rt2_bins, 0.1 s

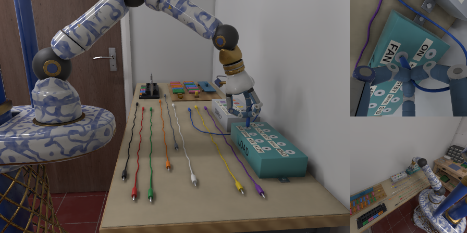R 660 -82 945, 34 -1 -94, 94 0 34, 1, tips 0 -5 133, 9 6 132, -9 6 132. Base. Camera 366 -891 1215, 8 95 -31, 100 -8 0

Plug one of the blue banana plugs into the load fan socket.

0 128 128 125 128 128 128 255 128 128 128 126 127 128 130 127 128 128 128 128
